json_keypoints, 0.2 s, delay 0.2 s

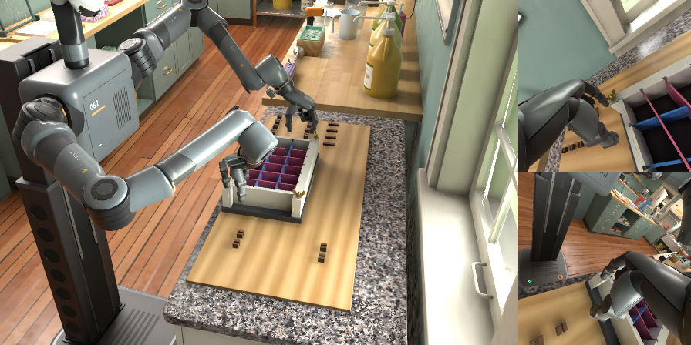R 484 -17 115, -1 1 -100, -70 72 1, 36, tips 17 9 124, 26 79 124, 6 44 75, -13 40 67. L 568 373 115, 1 1 -100, -96 -28 -1, 36, tips 17 -9 124, 26 -78 125, 6 -44 74, -13 -40 67. Base. Camera 879 -1019 874, -26 79 -55, 95 31 0
{"right": {"points": [485.3, -17.5, 234.6, 503.4, -36.7, 114.2, 464.3, 3.4, 115.0], "thumb": [17.0, 8.6, 123.6], "index": [26.4, 78.5, 124.5], "middle": [5.6, 43.7, 75.1], "ring": [-13.1, 40.2, 66.7]}, "left": {"points": [567.8, 371.5, 234.6, 541.6, 365.0, 114.4, 595.2, 380.4, 114.8], "thumb": [16.8, -8.9, 123.9], "index": [26.4, -78.1, 125.1], "middle": [5.6, -44.2, 74.5], "ring": [-13.1, -40.3, 66.6]}, "base": [0.0, 0.0, 0.000]}

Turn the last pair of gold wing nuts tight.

{"right": {"points": [470.5, -14.3, 233.8, 489.4, -34.6, 113.4, 448.3, 7.4, 114.2], "thumb": [17.1, 8.5, 123.6], "index": [27.4, 83.5, 125.7], "middle": [5.6, 43.7, 75.4], "ring": [-13.1, 40.2, 66.1]}, "left": {"points": [581.9, 374.0, 234.4, 554.0, 367.1, 114.2, 611.1, 383.6, 114.6], "thumb": [16.9, -8.8, 123.9], "index": [27.4, -85.8, 124.1], "middle": [5.6, -44.3, 74.0], "ring": [-13.3, -40.3, 66.7]}}
